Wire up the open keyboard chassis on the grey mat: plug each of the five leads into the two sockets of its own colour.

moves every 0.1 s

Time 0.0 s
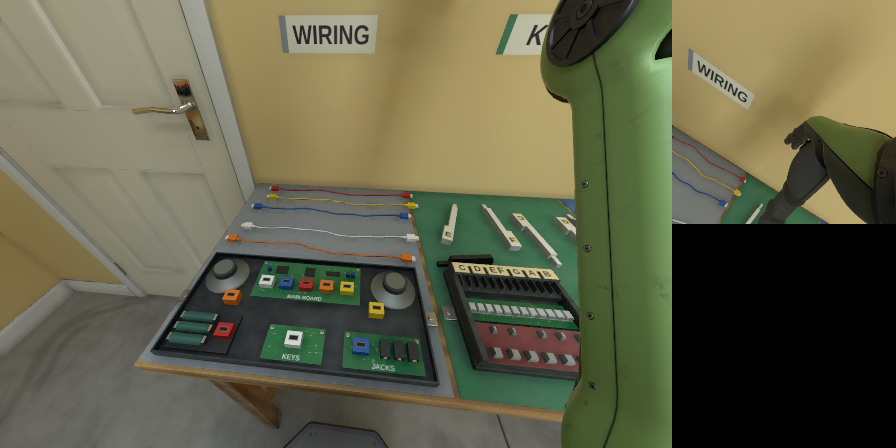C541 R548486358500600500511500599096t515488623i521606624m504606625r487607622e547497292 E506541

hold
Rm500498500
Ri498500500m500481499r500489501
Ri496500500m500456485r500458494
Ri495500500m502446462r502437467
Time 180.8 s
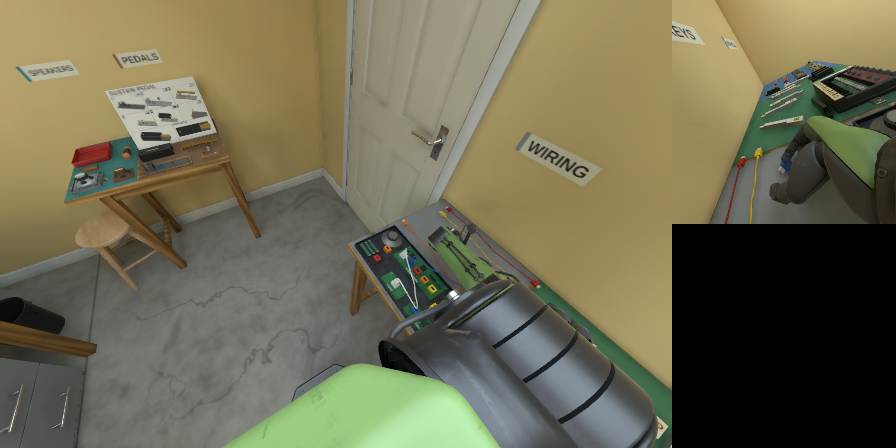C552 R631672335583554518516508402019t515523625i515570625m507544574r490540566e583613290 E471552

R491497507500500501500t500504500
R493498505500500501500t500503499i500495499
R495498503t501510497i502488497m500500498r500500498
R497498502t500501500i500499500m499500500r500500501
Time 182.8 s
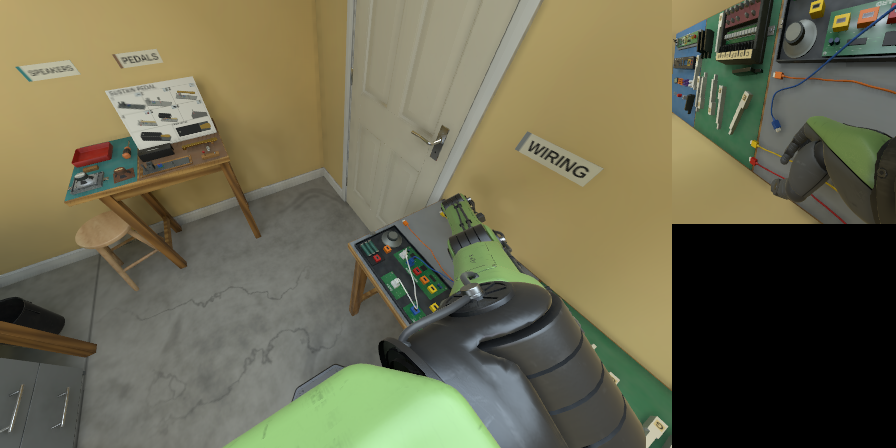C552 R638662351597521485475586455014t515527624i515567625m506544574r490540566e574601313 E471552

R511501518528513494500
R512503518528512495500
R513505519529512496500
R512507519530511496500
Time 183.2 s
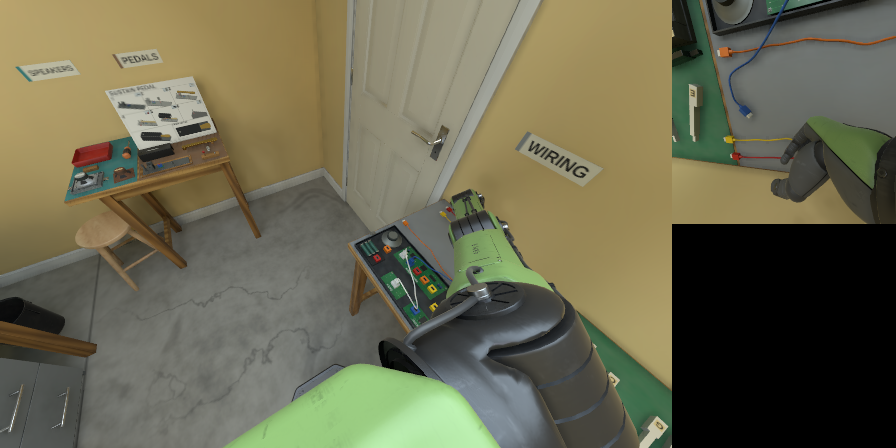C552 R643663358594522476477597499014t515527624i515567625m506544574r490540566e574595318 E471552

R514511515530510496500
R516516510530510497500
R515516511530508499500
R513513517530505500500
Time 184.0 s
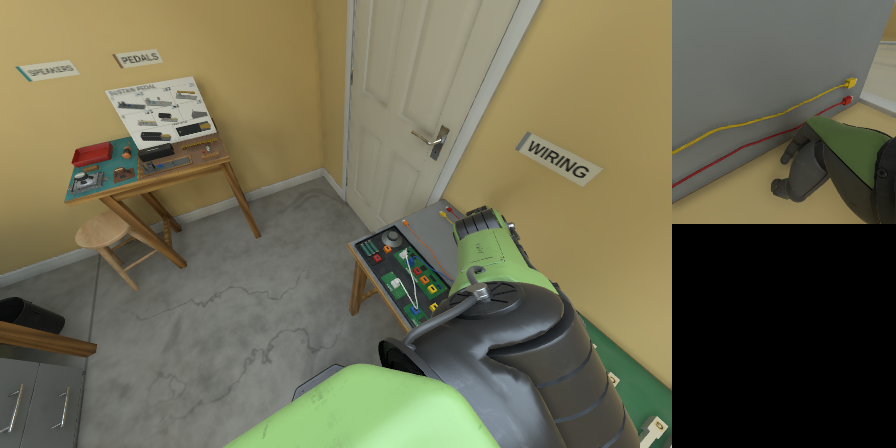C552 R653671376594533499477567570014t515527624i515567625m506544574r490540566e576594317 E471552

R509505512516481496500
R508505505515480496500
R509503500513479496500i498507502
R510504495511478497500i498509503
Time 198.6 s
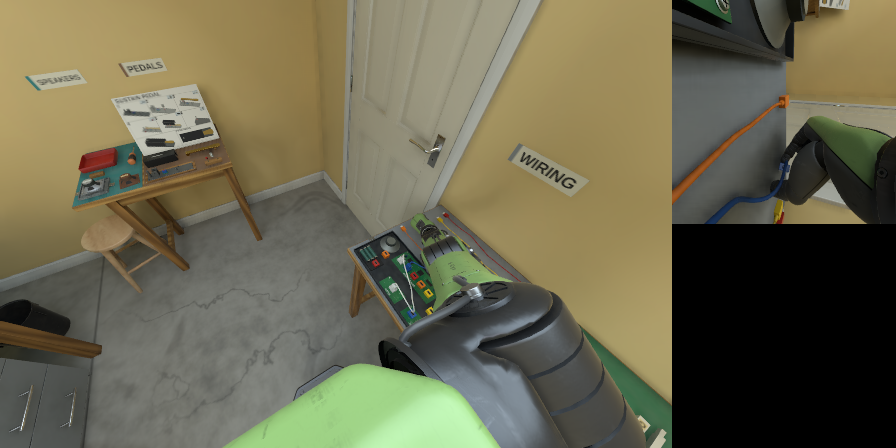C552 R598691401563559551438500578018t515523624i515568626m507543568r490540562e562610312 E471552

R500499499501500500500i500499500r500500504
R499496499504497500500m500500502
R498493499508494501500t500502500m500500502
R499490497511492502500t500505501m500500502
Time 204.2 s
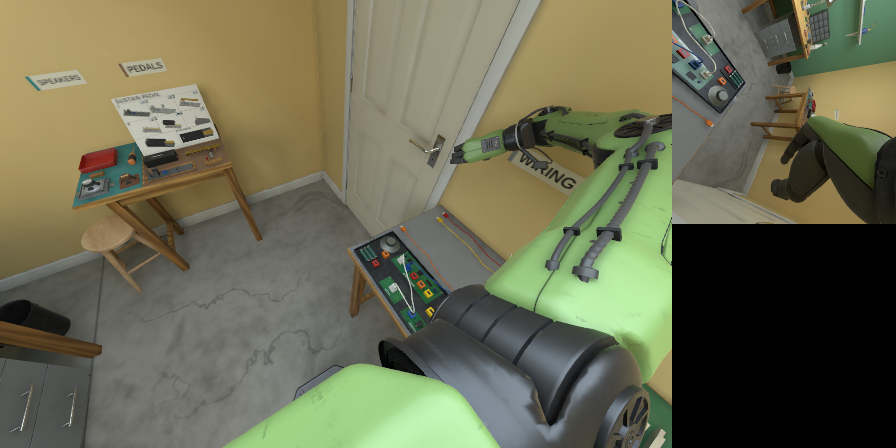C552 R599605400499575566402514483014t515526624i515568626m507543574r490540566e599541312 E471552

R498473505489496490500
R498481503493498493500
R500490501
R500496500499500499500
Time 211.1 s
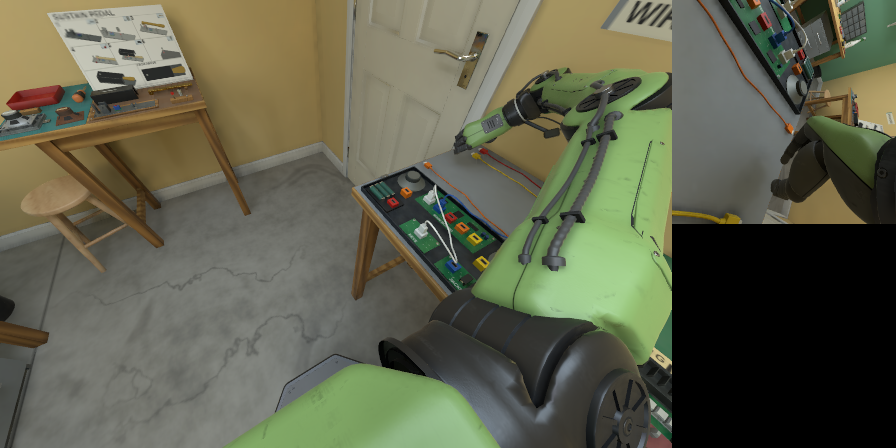C552 R599598401506582557405523477014t515526624i515568626m507543574r490540566e591536319 E471552

R499485499e500484500
R500482499e500481500
R500478500e500479500
R500474500e499478500
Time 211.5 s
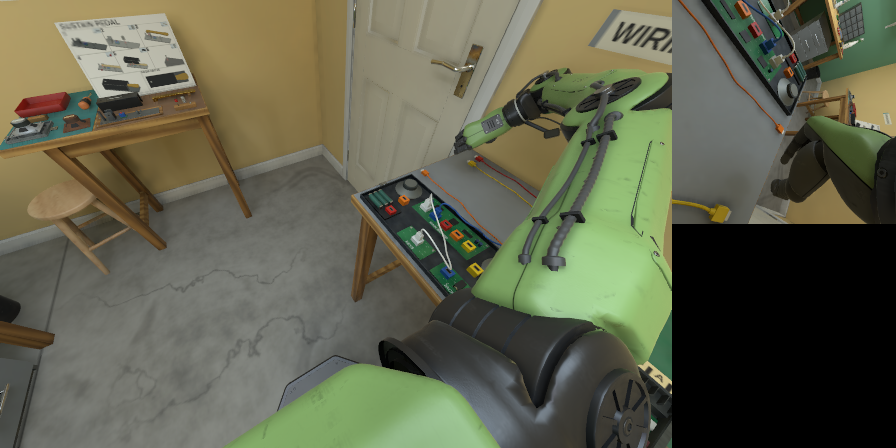C552 R599598401505582557405523477014t515526624i515568626m507543574r490540566e591536319 E471552

R499473500e499478500
R499475499e500478500
R499476499e500477500
R500478499e500478500
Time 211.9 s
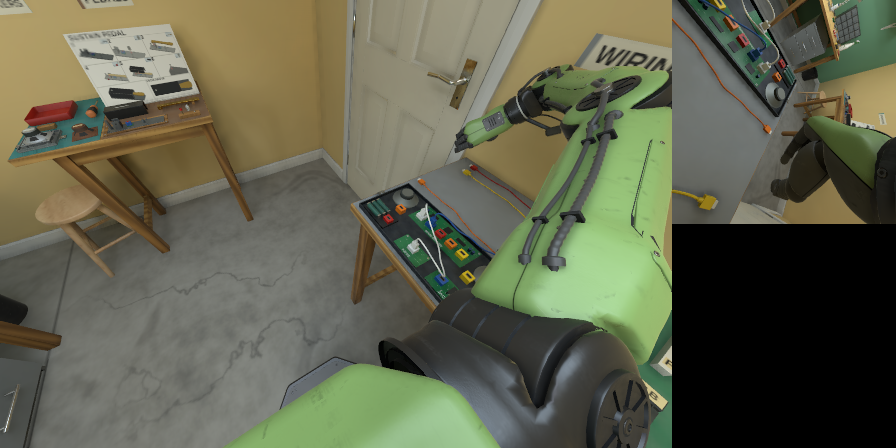C552 R599596401505582557405522476014t515526624i515568626m507543574r490540566e591535319 E471552

R500476499e500477500
R499477499e500478500
R499477500e500477500
R499477500e500477500
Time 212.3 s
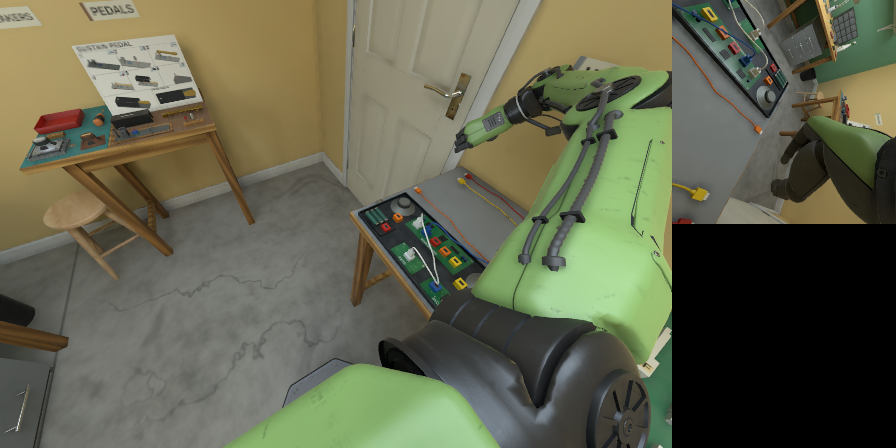C552 R599596401505582557405523477014t515526624i515568626m507543574r490540566e591535319 E471552

R500476499e500477500
R500477499e500478500
R500477499e500478500
R499477499e500477500
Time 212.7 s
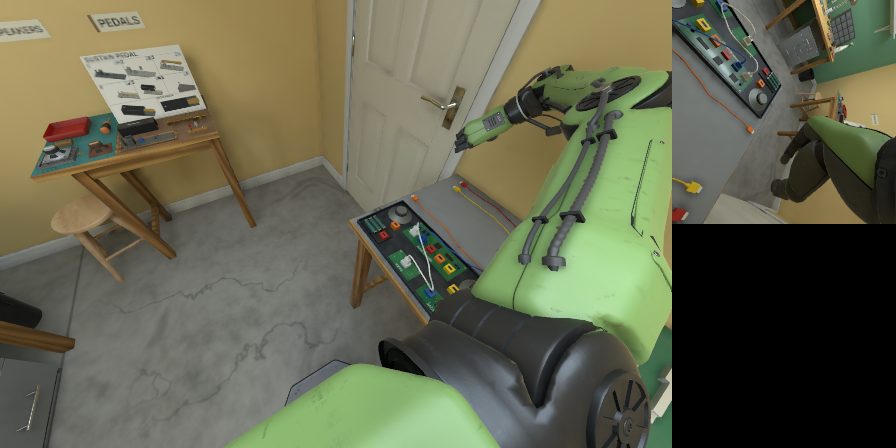C552 R599596401505582557405523476014t515526624i515568626m507543574r490540566e591535319 E471552

R499477500e500477500
R499477500e500478500
R500476499e500478500
R500477499e500478500
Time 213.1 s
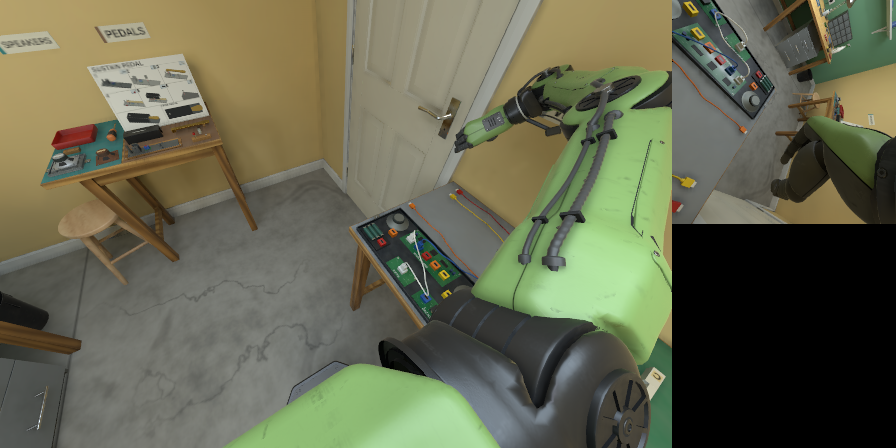C552 R599596401505582557405523476014t515526624i515568626m507543574r490540566e591535319 E471552

R499478499e500478500
R499477499e500478500
R500476500e500477500
R500476500e500477500
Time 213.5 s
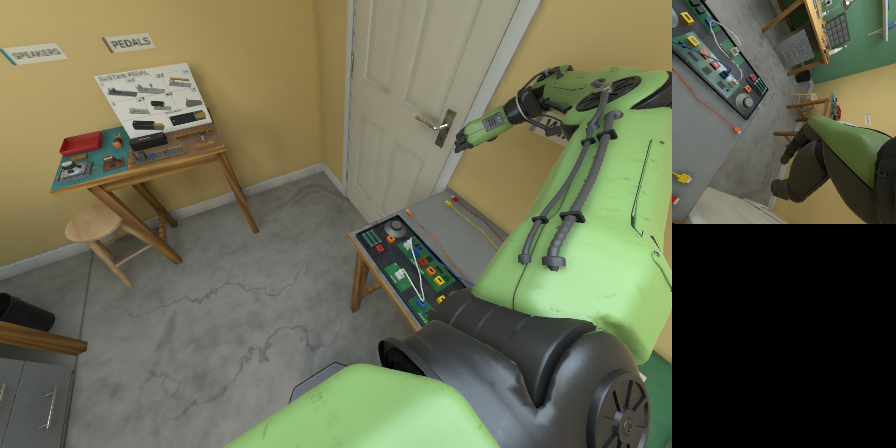C552 R599597401505582557405523477014t515526624i515568626m507543574r490540566e591535319 E471552

R499477499e500477500
R499479499e500478500
R500483499e501479499
R500487500e501484499
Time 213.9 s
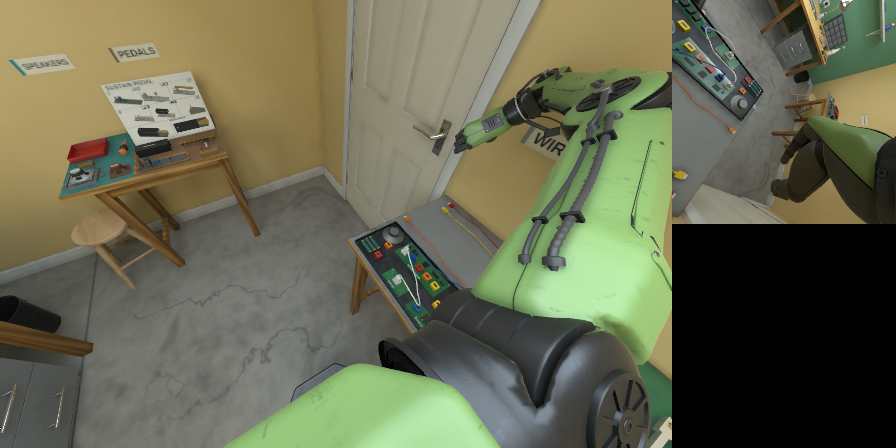C552 R599598401505582557405523477014t515526624i515568626m507543574r490540566e591536319 E471552

R500491500e500490500
hold
hold
R500499500
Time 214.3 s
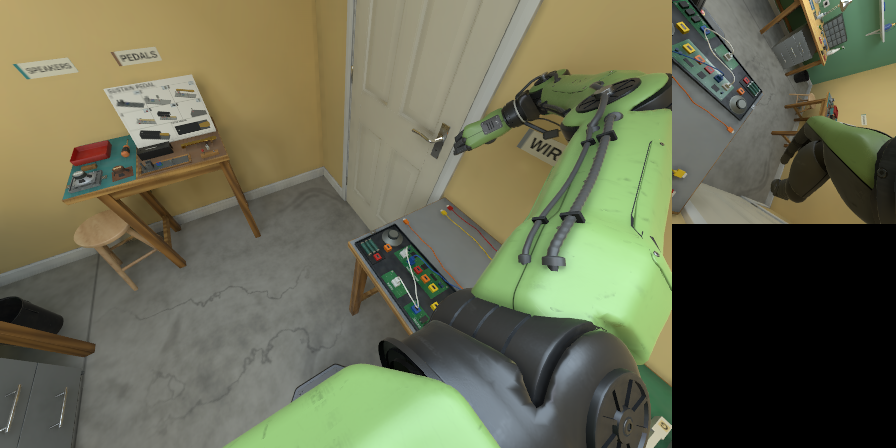C552 R599598401506582557405523477014t515526624i515568626m507543574r490540566e591536319 E471552

hold
hold
R503514499500507502500
R506531499500515503500
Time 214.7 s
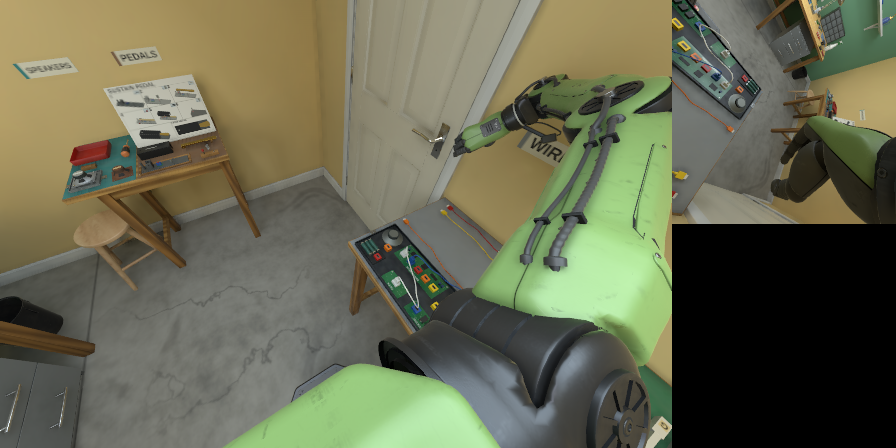C552 R600602401508582557404521483014t515526624i515568626m507543574r490540566e592536318 E471552

R509544498500520504500
R511548497501523504500
R510549495501525503500
R509545494502525502500
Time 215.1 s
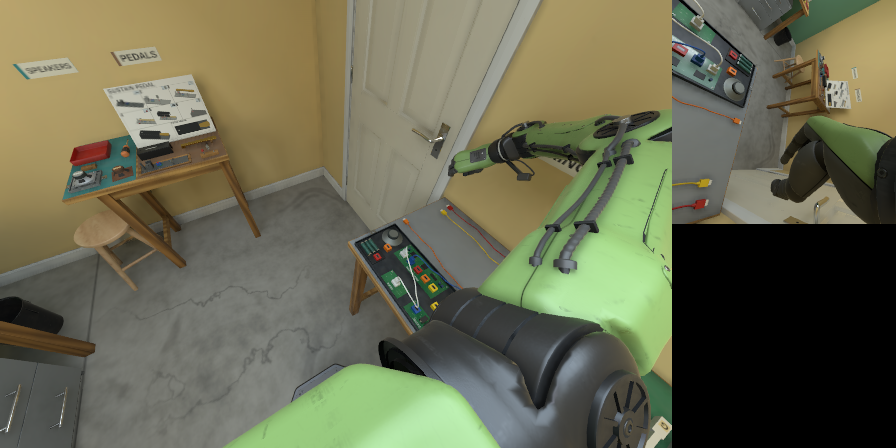C552 R604623399523582552403516517014t515526624i515568626m507543574r490540566e598543313 E471552

R508541493503523500500
R508537492504522499500
R507533491504522498500
R507530489504521497500
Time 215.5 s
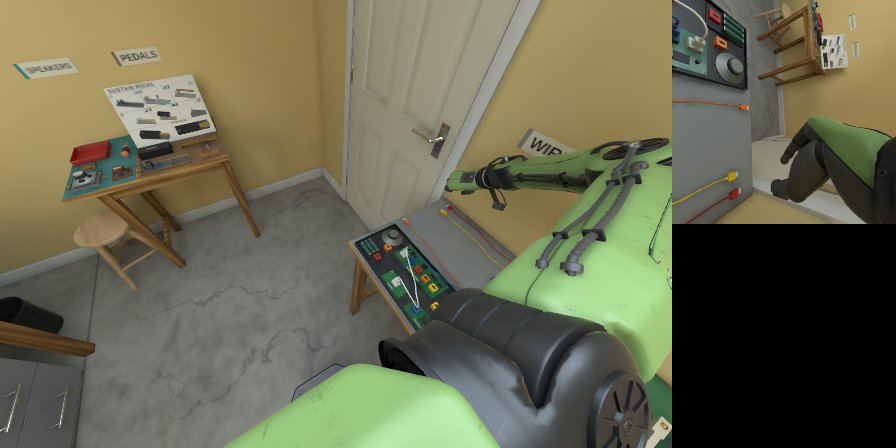C552 R608638395540579546414516548014t515526624i515568626m507543574r490540566e603549308 E471552

R506526486504520496500
R506523484505520496500
R506519482505520495500
R506516479505520495500
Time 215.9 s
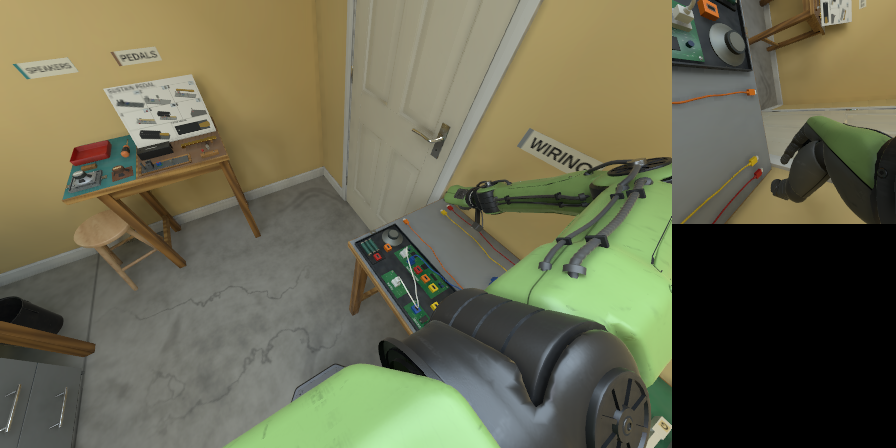C552 R611647388558573537433517572014t515526624i515568626m507543574r490540566e605553304 E471552

R506515475505520496500
R506513471506521496500
R507511467506522496500
R508509464506523497500
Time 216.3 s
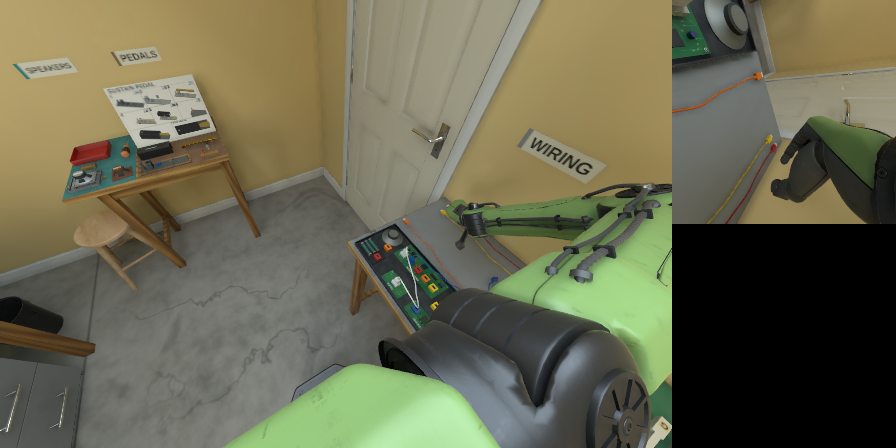C552 R615653374570568522460512591014t515526624i515567626m507543574r490540566e609559298 E471552

R509507460506524497500
R510506456506525497500
R510506452507527497500
R511506450507528497500
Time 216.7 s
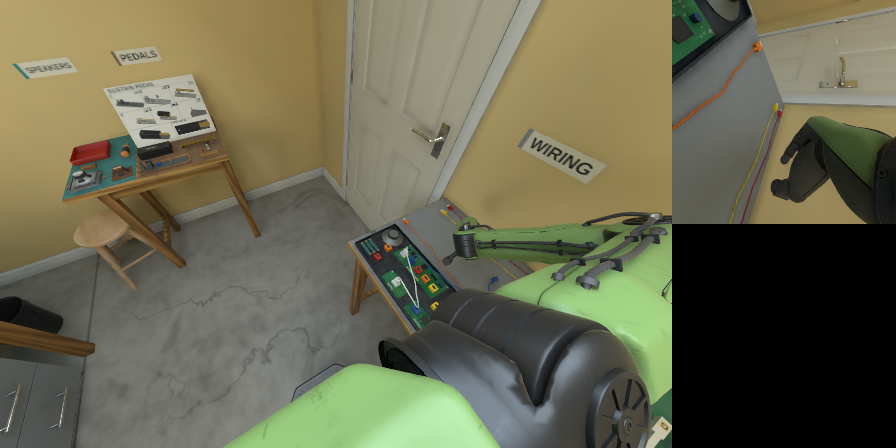C552 R619655354577564500497503600014t515526624i515567626m507543574r490540566e612566290 E471552

R510505449506528497500
R510504449506529496500
R511503449506530495500
R512503450506529494500
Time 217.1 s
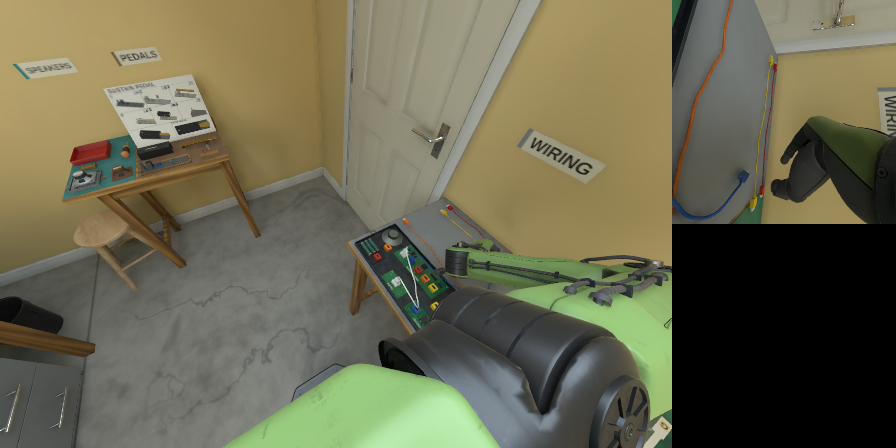C552 R623657332575561474538493592014t515526624i515567626m507543574r490540566e613578279 E471552

R510502453505527493500
R508502457504524493500
R507501465503520493500
R506500473502515494500
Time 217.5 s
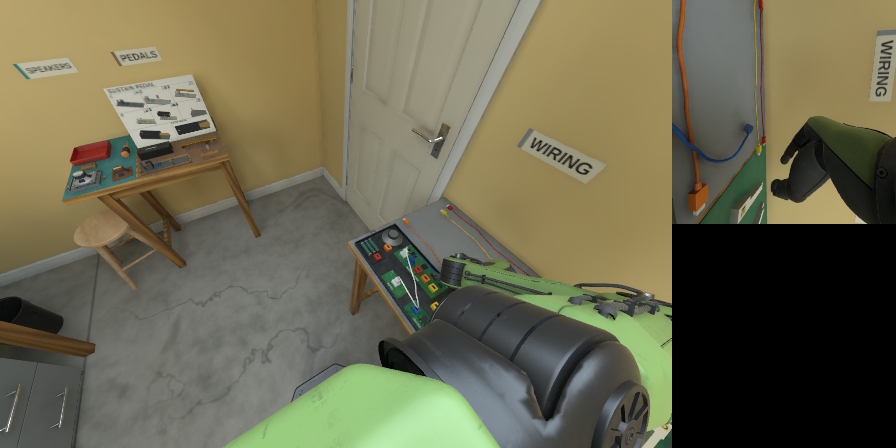C552 R626658314568556454565483574014t515526624i515567626m507543574r490540566e611587271 E471552

R503500485501508496500
R501500495
hold
R500500501500500500500
R500499500
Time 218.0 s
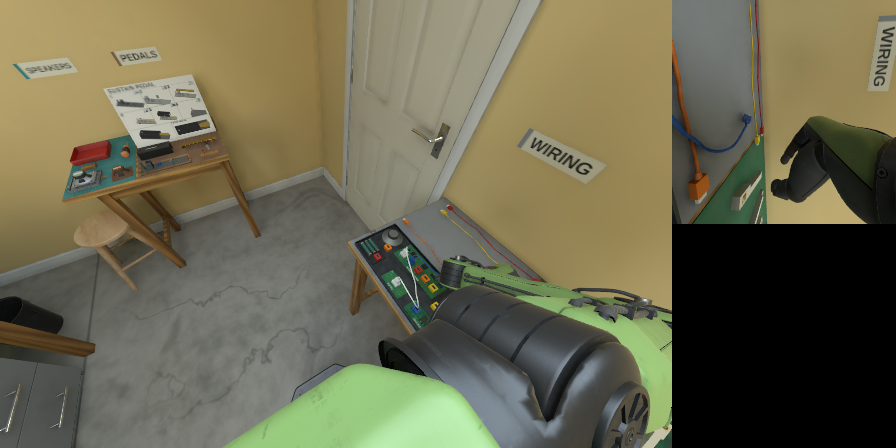C552 R627658312567555451568481571014t515526624i515567626m507543574r490540566e610589269 E471552

R500495500e500495500
R500488500e500489500
R500484500e500485500
R500487500e500487500
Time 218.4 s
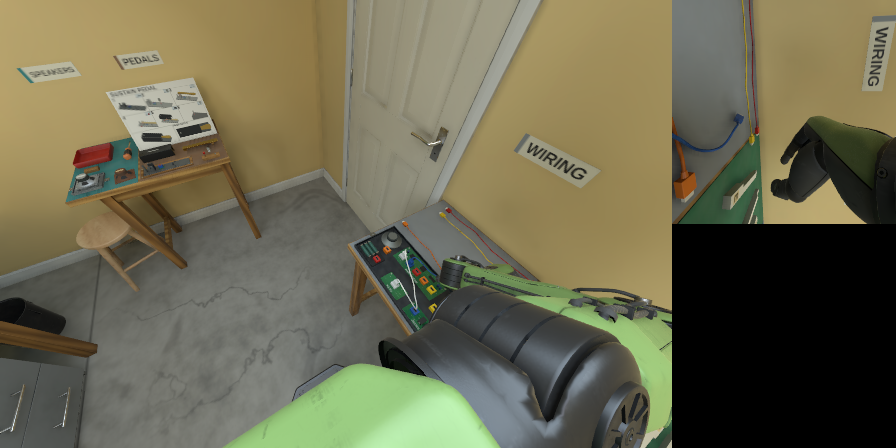C552 R627658312567555451567481571014t515526624i515567626m507543574r490540566e610590269 E471552

R500493500
hold
R500500500
hold
hold
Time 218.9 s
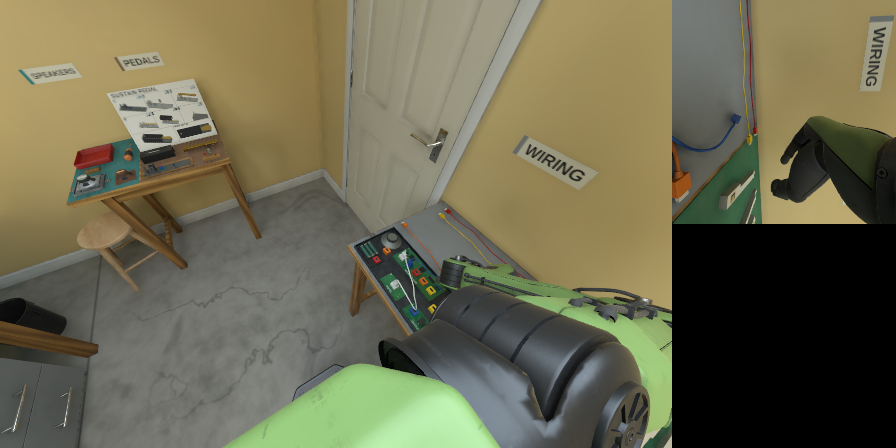C552 R627658311568555451567481571014t515526624i515567626m507543574r490540566e610589269 E471552

R500503504495493503500
R501506508489485505500
R502508511484480506500
R502510512482477506500
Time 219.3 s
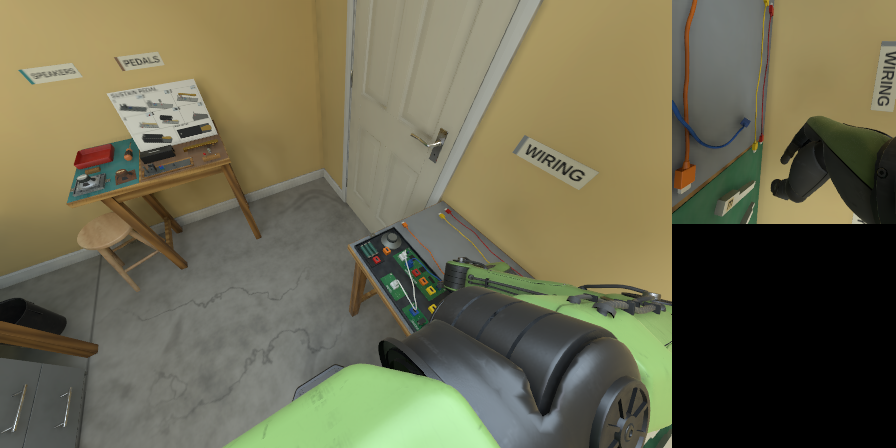C552 R628660315573552456554495584014t515526624i515567626m507543574r490540566e612585270 E471552

R502511512481475505500
R502511512480474505500
R502511512481474504500
R502511512481474504500
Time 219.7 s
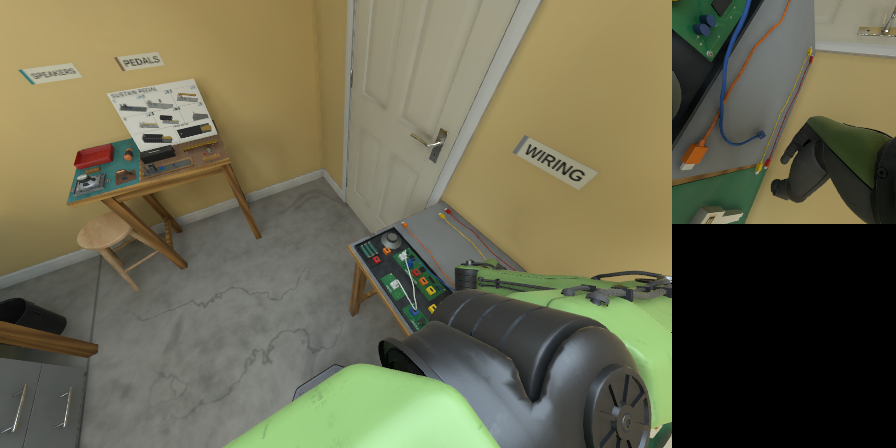C552 R629664321584547471519525595014t515526624i515567626m507543574r490540566e614578273 E471552

R502511511482474503500
R503511511482474503500
R503512511482473503500
R503512509483474503500
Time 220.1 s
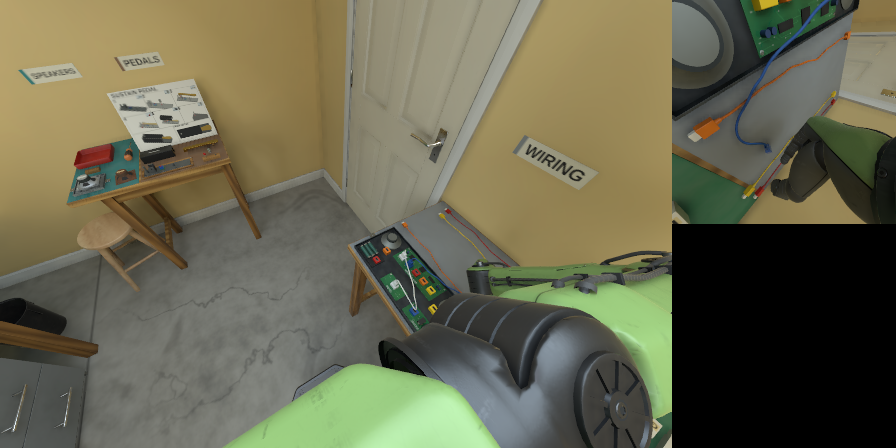C552 R631669326589545493481550585014t515526624i515567626m507543574r490540566e615571278 E471552

R502511507486477504500
R502509506488481504500
R501506505491486503500
R501504503494490502500
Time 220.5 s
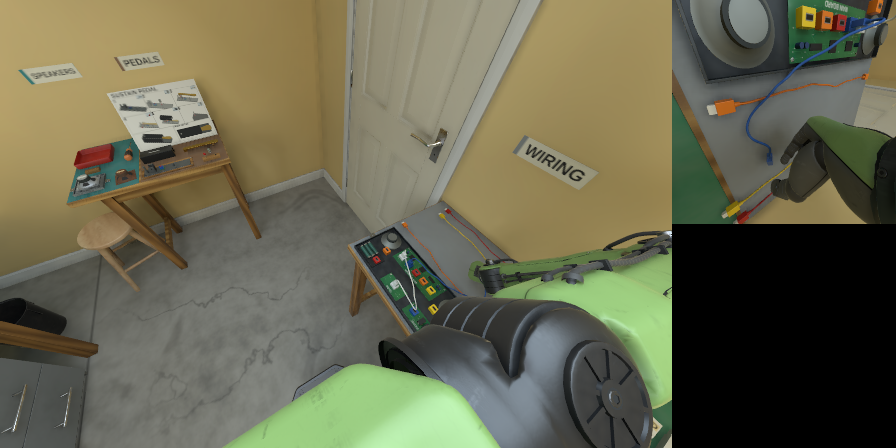C552 R631673330586550510456562565014t515526624i515567626m507543574r490540566e614566283 E471552

R501502501497495501500
R500501500
hold
hold
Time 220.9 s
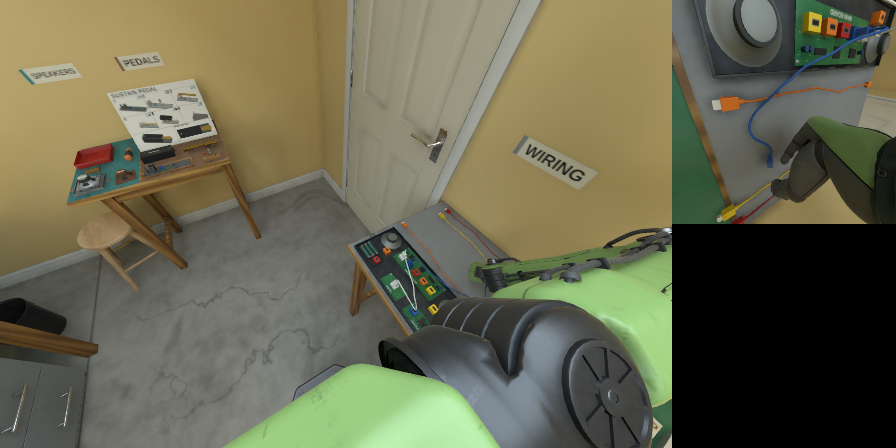C552 R632674330585551513453563561014t515526624i515567626m507543574r490540566e614565284 E471552

R500504502499498504500i500499500
R501509505497495509500t500506499i500493498
R503511506497493512500t500502500i500498500
R505510505497493512500t500507498i501493498m500500499
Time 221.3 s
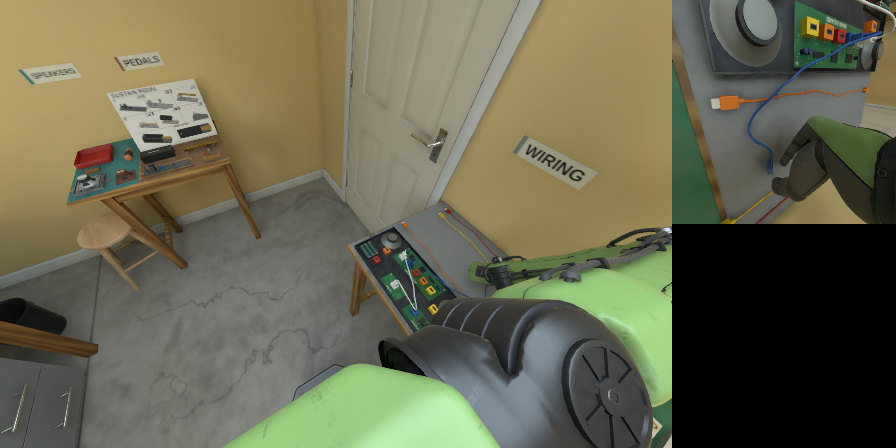C552 R632677332578560516443560556009t515530624i515563625m507543574r490540566e615565284 E471552

R505509501498495510500t500499501i500502501m499500501
R504509497500497508500t500498501
R502508495501498505500
R501506496
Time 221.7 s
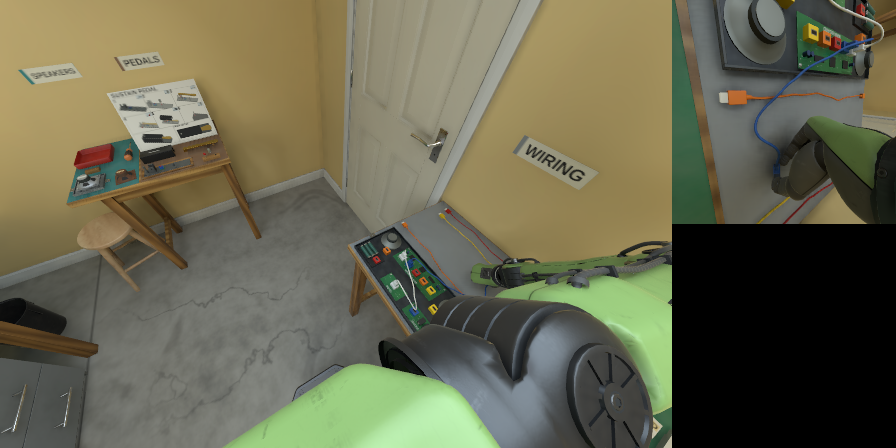C552 R633681332570569519433553552010t515529625i515565626m506543575r490540566e615569279 E471552

R501503497
Ri500502500
Rt500506500i501496500
R501501497
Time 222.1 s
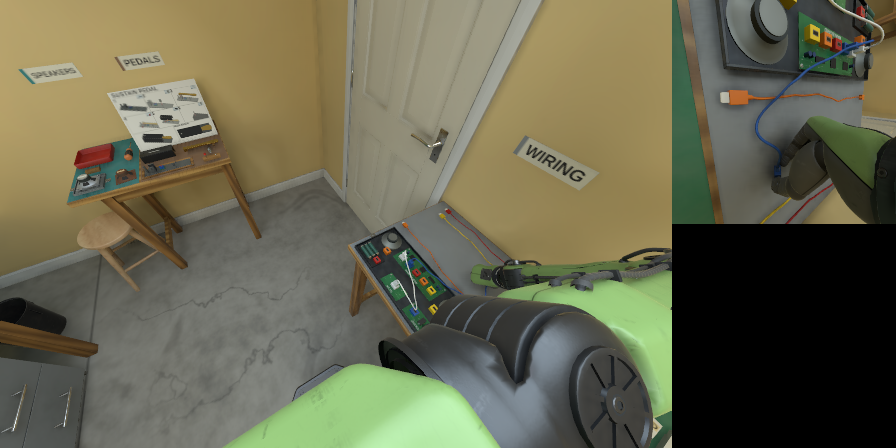C552 R634682332569569520433552552008t515530625i515562625m506543575r490540566e616570278 E471552

Rt500506500
Rt500502499i500499500
Rt501511496i501491497m500500498r500500499
Rt502520493i503482493m500500497r500500497
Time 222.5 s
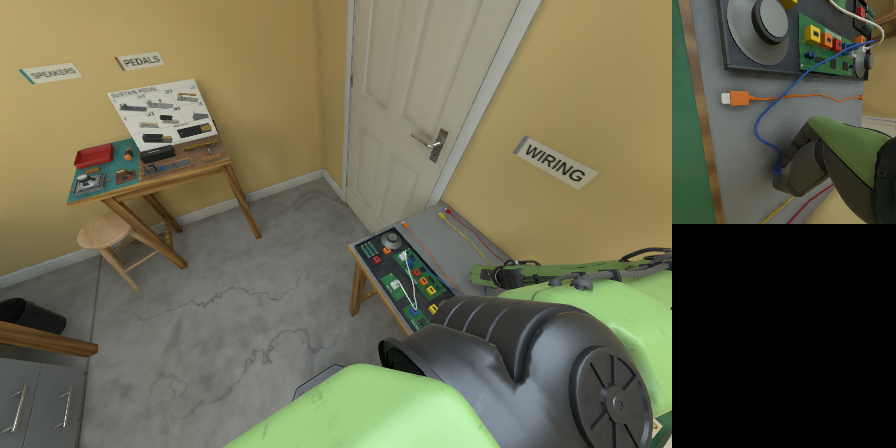C552 R633682331569569520433552552003t515534624i516560625m506543574r490540565e616570278 E471552

Rt503524490i504477490m500500497
Rt503515495i503486494m500500497r500500497
R501498499t503509497i500490496m500500497r500500497
R501496500498501499500t503509497m501500497
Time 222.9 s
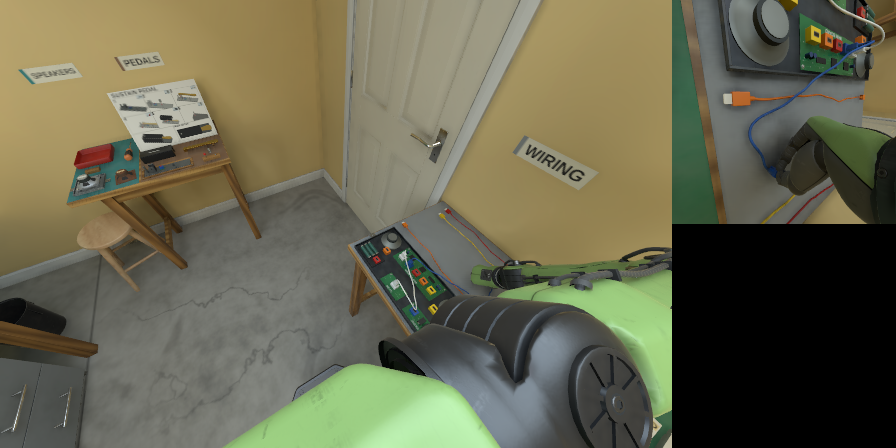C552 R634682331569569520433553552000t514540622i519549621m506543570r490540561e616570278 E471552

R501494501498502496500t503511496m501500497r500501497
R499492501500503491500t502504499i500500501m500500497
R497490500502504489500m500500497r500501498
R497490499502504490500t502498502i499505503m499500507r500499507
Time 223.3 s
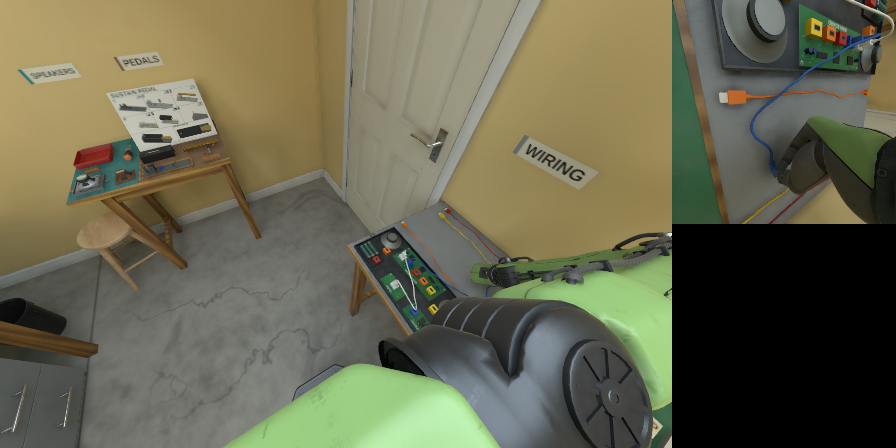C552 R634678331577562516441560555000t513542622i517551623m507543566r490542558e615566282 E471552

R499492499502503493500t502499502i499503502
R500496500501501496500t502501502i499501502
Rt501503501i500497501r500500502
Rt501502500i501496500
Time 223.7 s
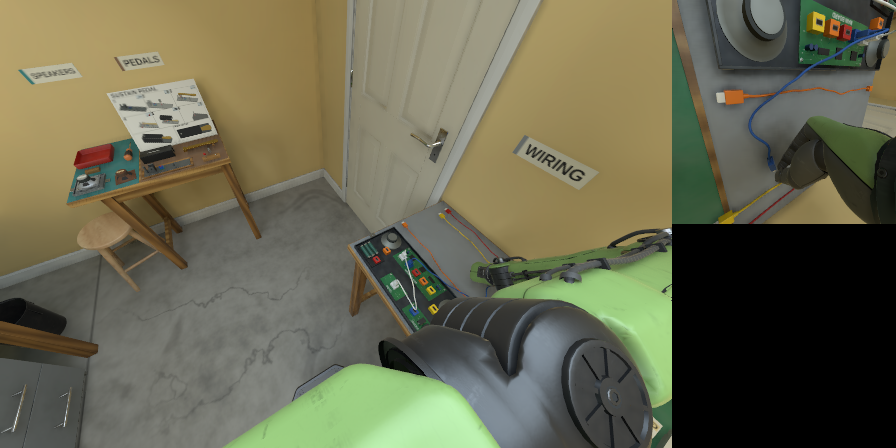C552 R633676331582556515447563557000t515541625i516554626m506543574r490540566e614565283 E471552

Rt501512496i502488496m500500499r500500499
Rt502520492i503481492m501500497r500500497
Rt501511496i501490496
R500499500t501505498i500496498m500500497r500500497
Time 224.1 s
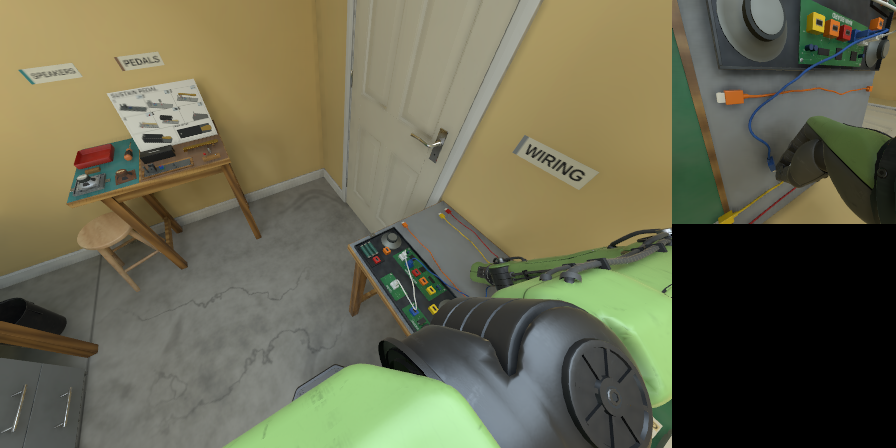C552 R633676331581556515446563557000t514543624i518552626m507543571r490540563e615565284 E471552

R500494500i500497499m500500497r500500497e500494500
R500486500t501504499m500500497e500487499
R500478499r500501498e499477503
R499473499t501504498r500501499e498471510
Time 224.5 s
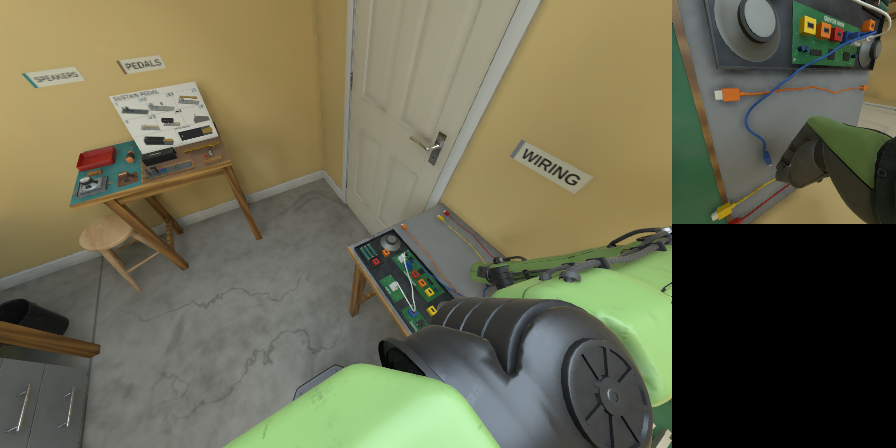C552 R634676331581556515446563557000t514542624i517553626m506543568r490541560e614565284 E471552

R499471499t501504498r500501500e498472508
R500473499e499475503
R500475499e500477500
R500476499e500478500
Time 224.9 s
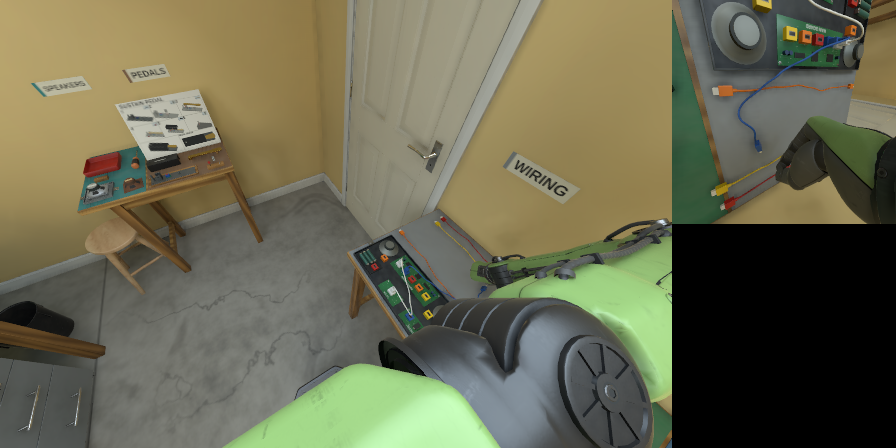C552 R633675331582555514447563557000t514542624i517553626m506543568r490542560e614563286 E471552

R500480499e502483492
R500488499e503492489
hold
hold
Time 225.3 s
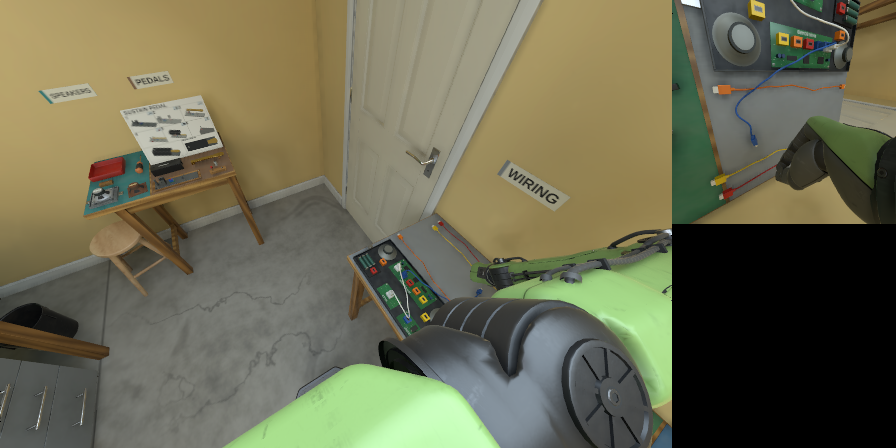C552 R633676331581556515446562557000t514542624i517553626m506543568r490542560e615565283 E471552

Rt501504499i500497499
hold
hold
R501506500501501505500
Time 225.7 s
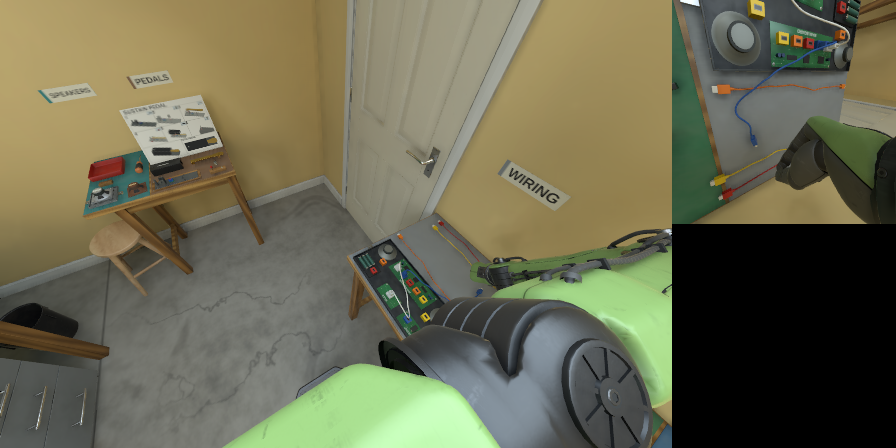C552 R633676331581556515446563557000t514542624i517553626m506543568r490542560e615565283 E471552

R502514501502501510500
R503518500503500514500
R502518500503498516500
R502517499503498517500
